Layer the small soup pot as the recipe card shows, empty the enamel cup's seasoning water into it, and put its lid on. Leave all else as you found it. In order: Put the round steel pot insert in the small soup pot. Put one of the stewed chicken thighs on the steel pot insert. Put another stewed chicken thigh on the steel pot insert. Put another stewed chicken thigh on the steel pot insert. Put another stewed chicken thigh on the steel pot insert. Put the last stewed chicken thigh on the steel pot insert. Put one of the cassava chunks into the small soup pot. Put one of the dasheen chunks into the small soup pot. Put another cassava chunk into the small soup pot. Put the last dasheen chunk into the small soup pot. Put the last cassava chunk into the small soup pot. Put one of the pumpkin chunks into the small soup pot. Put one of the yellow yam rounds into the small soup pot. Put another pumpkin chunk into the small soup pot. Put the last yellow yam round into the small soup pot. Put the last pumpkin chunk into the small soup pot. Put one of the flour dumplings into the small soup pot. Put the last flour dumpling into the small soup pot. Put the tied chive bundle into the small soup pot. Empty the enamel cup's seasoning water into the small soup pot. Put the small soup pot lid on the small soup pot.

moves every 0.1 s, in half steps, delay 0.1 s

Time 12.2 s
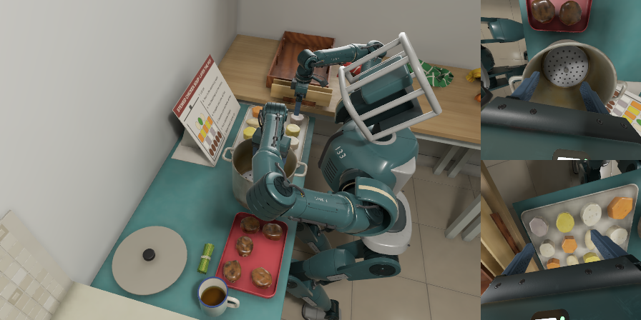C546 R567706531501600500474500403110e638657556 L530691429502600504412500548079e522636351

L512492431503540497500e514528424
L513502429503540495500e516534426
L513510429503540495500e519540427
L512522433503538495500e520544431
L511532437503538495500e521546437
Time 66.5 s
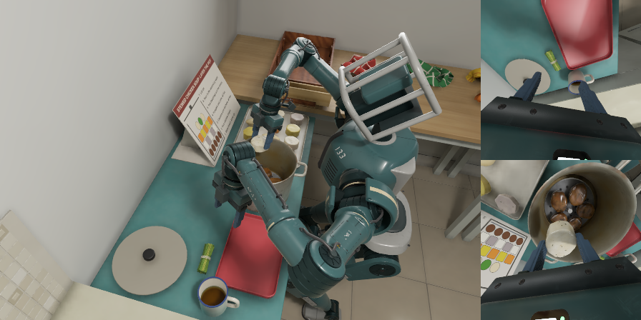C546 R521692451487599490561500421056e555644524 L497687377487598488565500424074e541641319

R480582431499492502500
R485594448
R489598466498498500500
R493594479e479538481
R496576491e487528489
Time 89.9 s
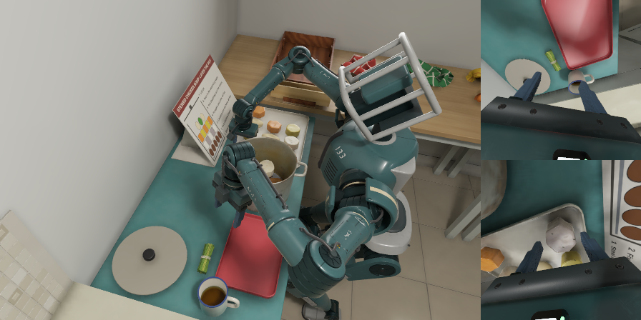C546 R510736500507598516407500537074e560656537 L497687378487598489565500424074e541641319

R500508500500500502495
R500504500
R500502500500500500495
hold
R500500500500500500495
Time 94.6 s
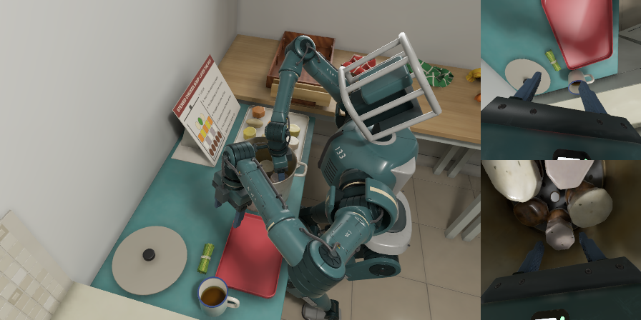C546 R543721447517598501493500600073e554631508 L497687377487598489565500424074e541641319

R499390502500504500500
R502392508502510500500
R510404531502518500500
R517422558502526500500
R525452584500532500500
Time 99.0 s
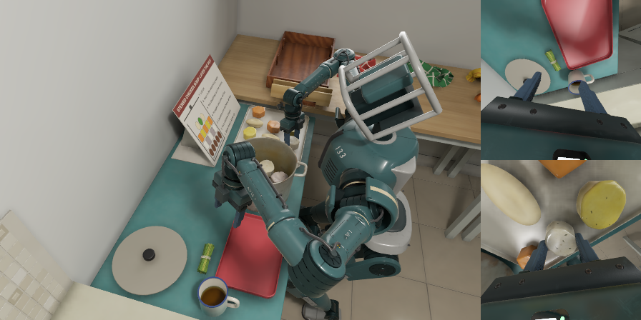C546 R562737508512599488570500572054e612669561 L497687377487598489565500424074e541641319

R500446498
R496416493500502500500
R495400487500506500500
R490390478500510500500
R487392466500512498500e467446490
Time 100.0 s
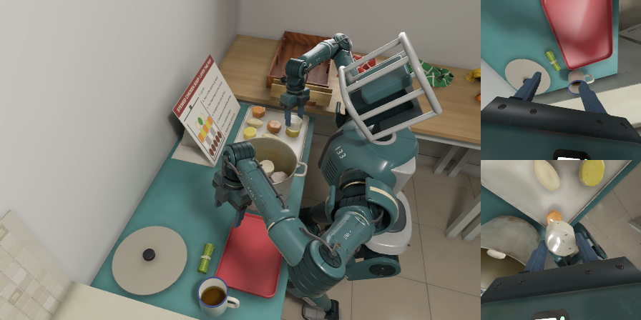C546 R557696492511599487579499561054e600649556 L497687378487598488565500424074e541641319

R461472396498514500500e418434436
R459486393498514500500e416444428
R458498389498514500500e416454422
R458512391498514500500e419464417
R459522393498514500500
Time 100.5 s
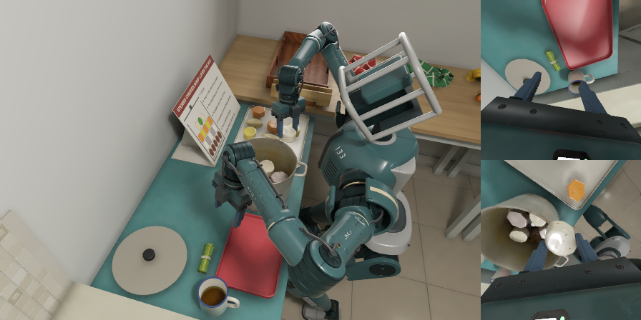C546 R545690462509599486587499549054e573631534 L497687378487598488565500424074e541641319

R460538399498514500500
R464554406498512500500
R469574419498510500500
R473586433498508500500
R480598452
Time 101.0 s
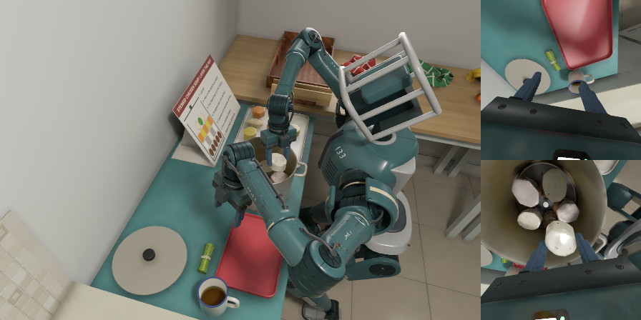C546 R536703438507599485592499540054e556631513 L497687377487598488565500424074e541641319

R486600468
R494582483
R496560493
R498540499
R500530500500500500510
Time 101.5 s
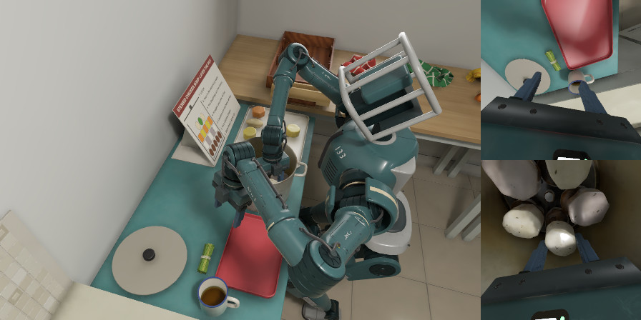C546 R533723431507599484592500538054e549638506 L497687377487598489565500424074e541641319

R500520500
R500510502
R499504502
hold
R500500500
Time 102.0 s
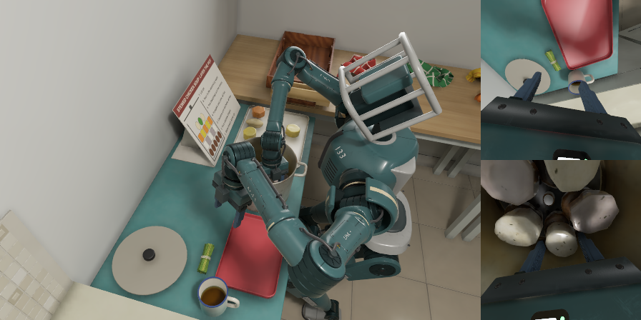C546 R533728432507599484592500538064e547640505 L497687378487598489565500424074e541641319

hold
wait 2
R500478500
R500454500500500500511
R499426502
R500410506
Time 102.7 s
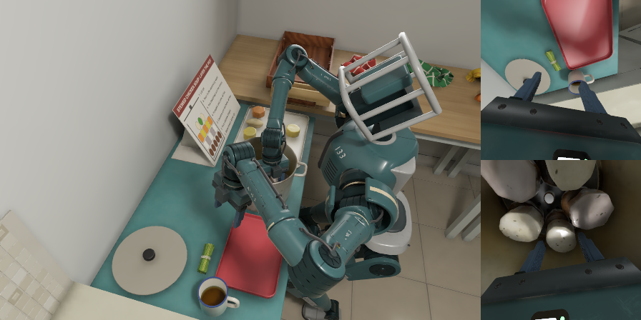C546 R533721431507599484592500538071e550636507 L497687377487598489565500424074e541641319

R504400516
R511404528500500500500
R520414547
R526428563
R532444579
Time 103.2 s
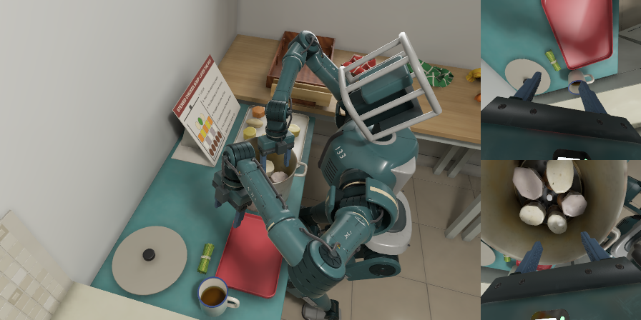C546 R536699437506598484592500538075e559629515 L497687377487598489565500424074e541641319

R537462588
R540480595
R541492597
R541504599502500500500e579528577
R541514597
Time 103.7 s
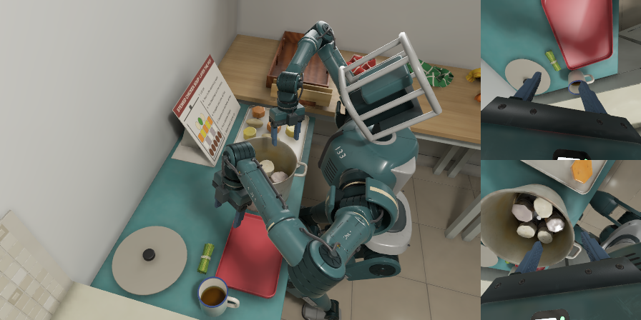C546 R545689460507598483592500538075e576631536 L497687377487598489565500424074e541641319

R538532592
R534550586
R530570571502498500500
R524586554
R514594532
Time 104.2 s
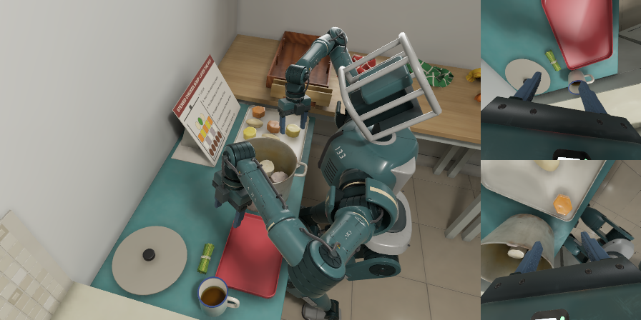C546 R556701484507598484592500539075e596648555 L497687378487598489565500424074e541641319

R508596516500500500500e506538515
R504580507e496524507
R502558501
R500532500
hold
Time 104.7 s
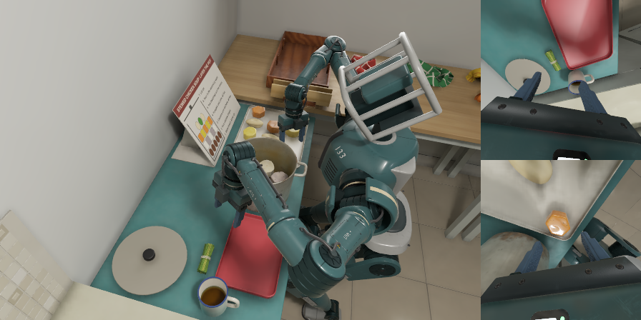C546 R557722487507598484592500539075e596655557 L497687378487598489565500424074e541641319

hold
hold
R498518499
R498540499
R498554499
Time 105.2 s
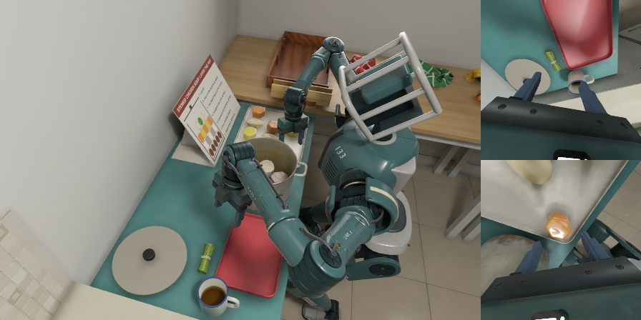C546 R557725487507598484592500539075e595655557 L497687377487598489565500424074e541641319

R498554499
R498544499
R498534499500500500495
R500522498
R500510500500500500495
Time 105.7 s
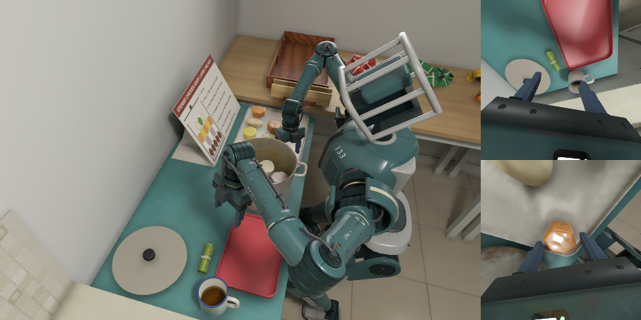C546 R556737487507598484592500539070e590660557 L497687377487598489565500424074e541641319

hold
R500500500500500500495
hold
R500500500500500500495
hold
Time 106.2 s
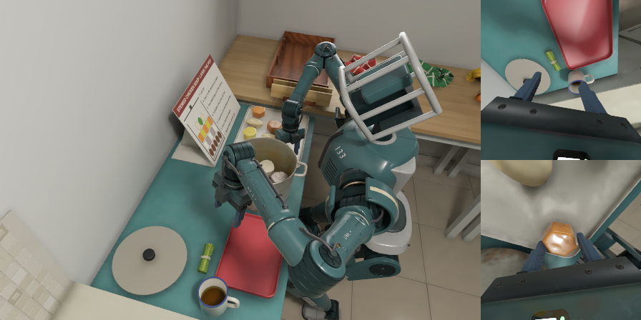C546 R556737487507598484592500539057e590660557 L497687377487598489565500424074e541641319

R500500500500500500495
hold
hold
R500500500500500500495
R500500500500500500495
R500500500500500500504
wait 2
R500476500
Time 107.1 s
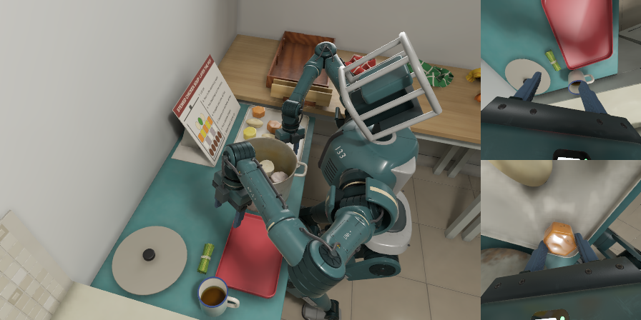C546 R556737487507598484592500539053e590660557 L497687377487598489565500424074e541641319

R500450500e516476500
R498420500e525466500
R500402500500500500500e529464499
R498390500e528462497
R497388497
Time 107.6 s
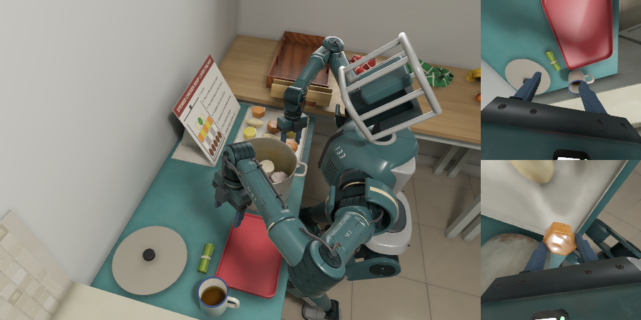C546 R556719487506598484592500539053e595654556 L497687378487598489565500424074e541641319

R492392484
R488396468
R479408448
R470424429500502500500
R463448412e431432433
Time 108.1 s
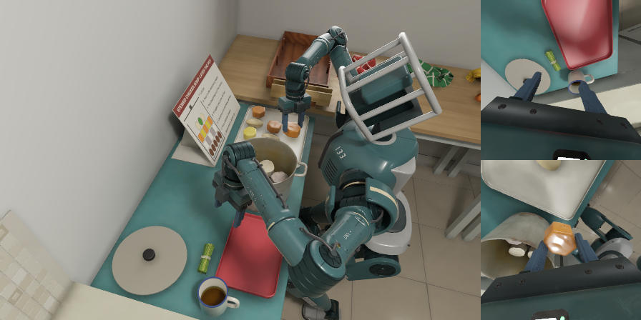C546 R552691477507599484592500539053e589638548 L497687378487598488565500424074e541641319

R459470403e425440424
R458488399e424454418
R457500395
R458516397
R459532403
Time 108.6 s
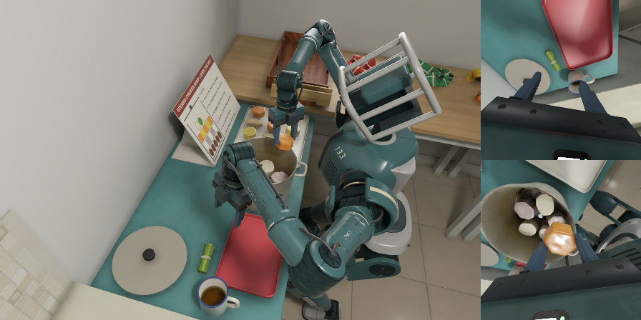C546 R541688450506599485592500538053e570627526 L497687377487598488565500424074e541641319

R463556412
R469574425
R476590446498500500500
R484596461
R491586480
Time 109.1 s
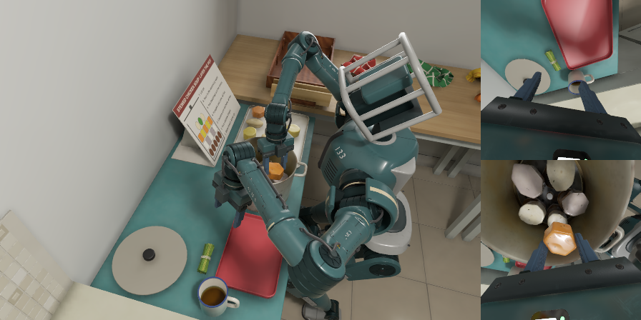C546 R534707433507599484592500538053e554631509 L497687377487598488565500424074e541641319

R496566491
R498546499
R500532500500500500510
R500520500
R500510500
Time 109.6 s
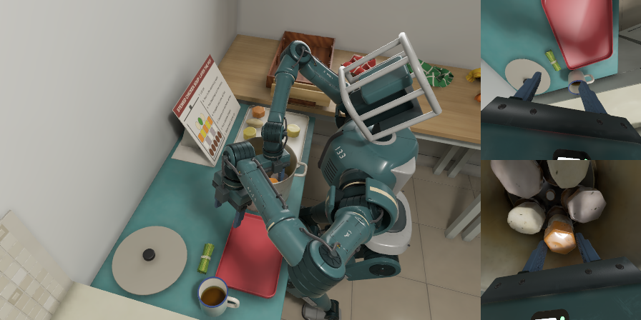C546 R533719431506599484592500538063e550636506 L497687377487598489565500424074e541641319

hold
hold
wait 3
R500478500
R500452502500500500511
R500426508
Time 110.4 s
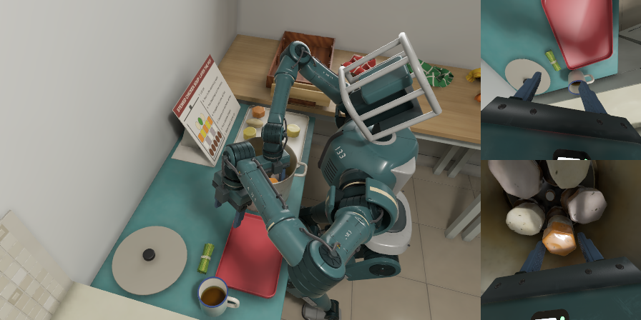C546 R533718431506599484592500538063e550635506 L497687377487598489565500424074e541641319

R505414519
R514420546500494500500
R524432570500490500500
R531452589500488500500
R533468597500486500500
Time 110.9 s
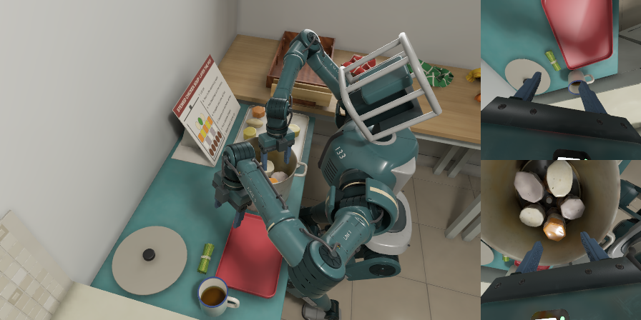C546 R537697442507598484591501542074e563629522 L497687378487598489565500424074e541641319

R534480601502484500500
R534486601502484500500
R534492603502486500500e573528577
R535496605502486500500e578534573
R534498603501484498500e579540567
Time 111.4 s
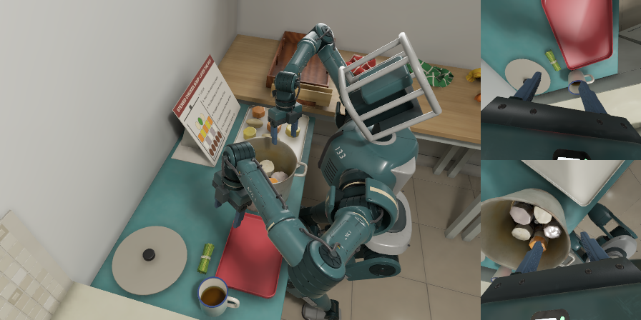C546 R546692469509598485584501554074e582636543 L497687378487598489565500424074e541641319

R535500605502484500500
R535506605502486500500
R535510605502486500500
R534516601502484500500
R534522601502484500500
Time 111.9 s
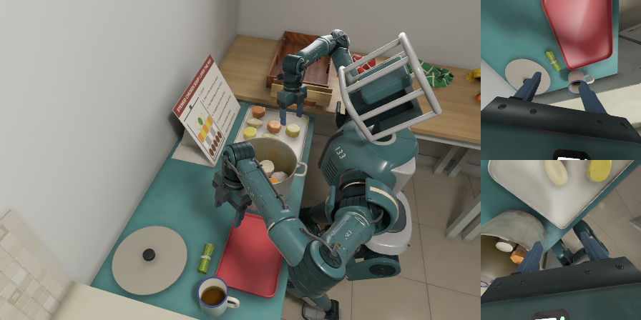C546 R555693495511598486576501565074e603651557 L497687378487598489565500424074e541641319

R533530599502486500500
R533540597502486500500
R531554589504484499500
R526568580504484499500
R520582563502486500500
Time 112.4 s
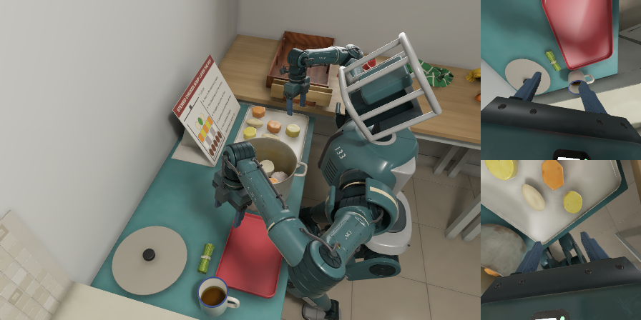C546 R563701518512598487567501574074e619666561 L497687377487598489565500424074e541641319

R516588546502488500500
R511578526502490500500
R503560514
R501534504
hold
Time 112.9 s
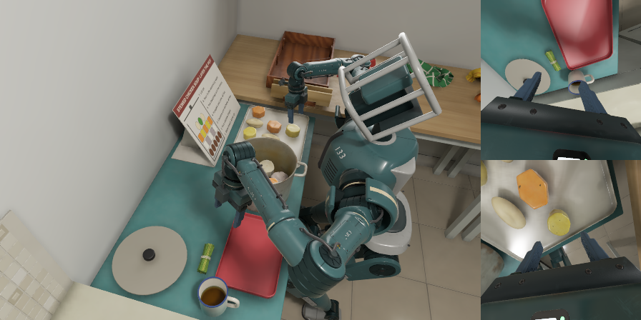C546 R567722528514598489560500580074e629675560 L497687377487598489565500424074e541641319

hold
hold
R498520500
R498540499
R500552498
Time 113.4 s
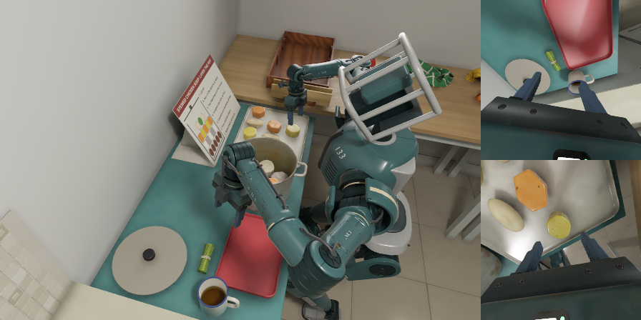C546 R566725528514598490560500580074e629675560 L497687377487598489565500424074e541641319

R500554498
R500546498
R500536498500500500495
R500520498
R500510500500500500495
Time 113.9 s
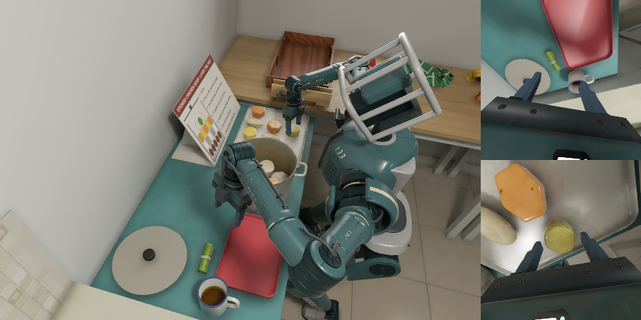C546 R566737528514598490560500580069e628675560 L497687378487598489565500424074e541641319

R500504500
R500502500500500500495
hold
R500500500500500500495
hold
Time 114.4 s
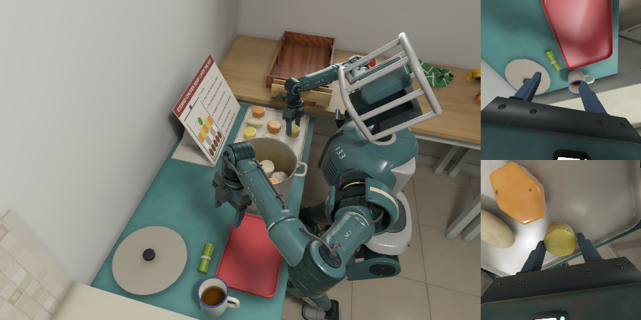C546 R566738528514598490560500580061e628675560 L497687377487598489565500424074e541641319

R500500500500500500495
hold
hold
R500500500500500500495
R500500500500500500495
R500500500500500500504
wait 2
R500476500
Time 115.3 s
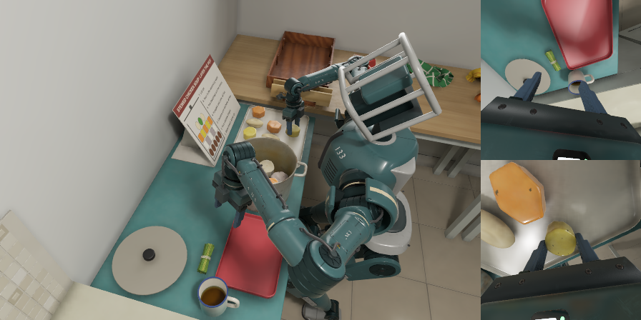C546 R566738528514598490560500580054e628675560 L497687377487598489565500424074e541641319

R500448498
R499420494500496500500
R498406490500492500500
R494396485500488500500
R494394477500484500500
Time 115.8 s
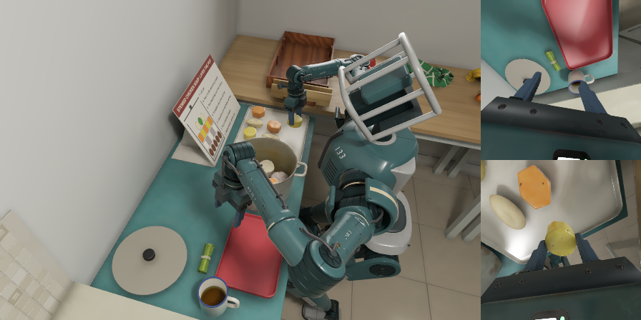C546 R566717526514599490556500583054e627673561 L497687378487598489565500424074e541641319

R492396467500482498500
R487402458500482498500
R482412445500482498500e435436496
R480420431500482500500e431428488
R478434419500482500500
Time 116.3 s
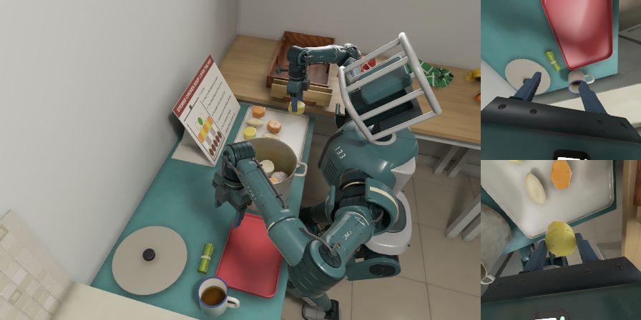C546 R562692513516599493542500591054e611659560 L497687378487598488565500424074e541641319

R474448412498482500500
R472464404498482500500
R470476398498482500500
R469488394498480500500
R469496394498482500500e413450441
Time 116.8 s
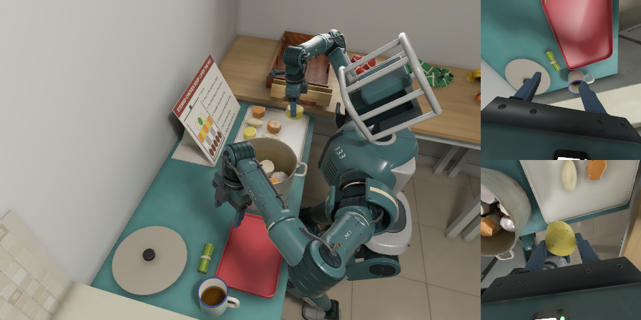C546 R555683488517599496526500597054e588643550 L497687377487598488565500424074e541641319

R469500394498482500500e415454433
R469500394498482500500e417460426
R467502395498482500500e420470421
R467504395498482500500e425476414
R471520400498482500500
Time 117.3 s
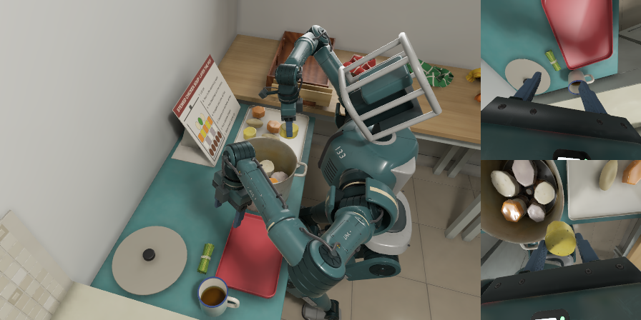C546 R547683460517598499509499600054e567633530 L497687378487598488565500424074e541641319

R474540412498480500500
R481570441498482500500
R488594468498484500500
R496606491498488500500
R500604498498492500500
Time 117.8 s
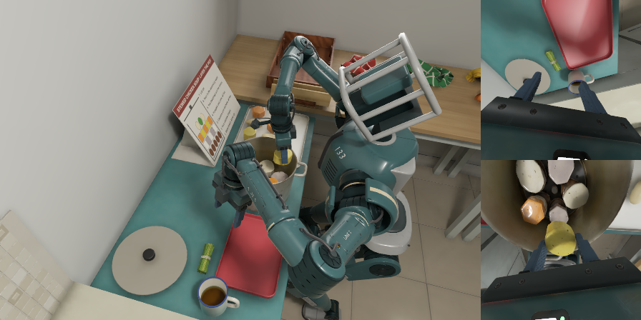C546 R543699446518598501495500600054e555637518 L497687377487598488565500424074e541641319

R500586500
R500564500
R500542500
R500530500500500500510
R500518500
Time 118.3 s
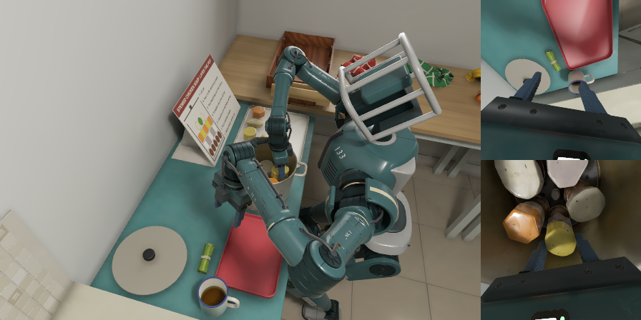C546 R543718446518598501493500600055e549647517 L497687378487598489565500424074e541641319

R500510500
hold
hold
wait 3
R500476500e508482500
R500450502500500500511
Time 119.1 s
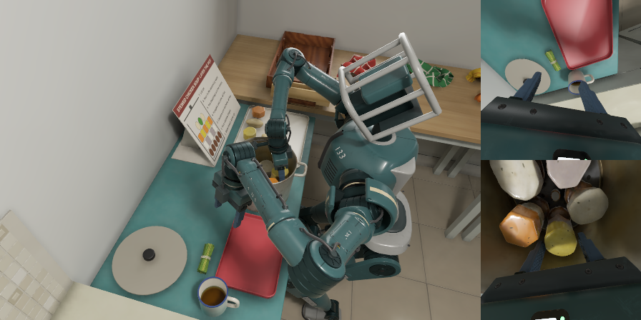C546 R543719446518598501493500600064e549646517 L497687377487598489565500424074e541641319

R499420502
R497404505
R496402524500498502500
R494414551
R491444581
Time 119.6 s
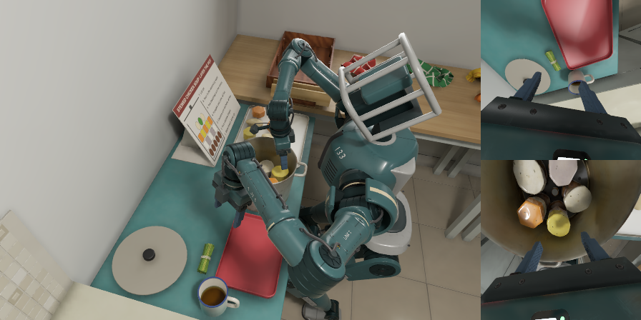C546 R542697450517599501492500600075e557638522 L497687377487598489565500424074e541641319

R488476600
R486496609502498500500
R487500611e554524569
R488502608502498500500e557524562
R487502611e557526556
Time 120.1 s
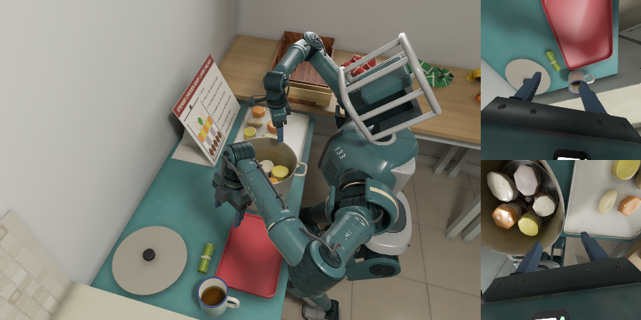C546 R539691476517599501491501600075e572643541 L497687378487598489565500424074e541641319

R485502613502498500500e556528550
R487500611
R486502609502498500500
R487502611
R487504611502498501500
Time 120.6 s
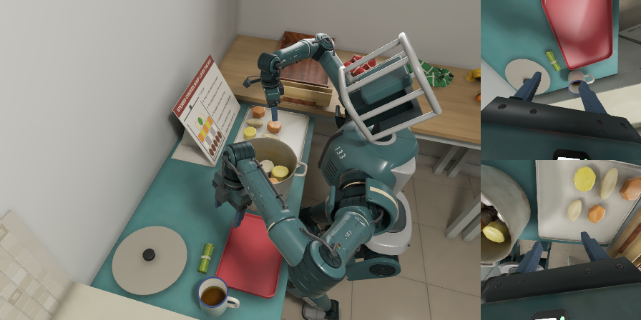C546 R536692503517598501489501599075e583649551 L497687377487598489565500424074e541641319

R487508611
R487514611502498500500
R486520609502498500500e528516514
R486528607
R487536602502498501500
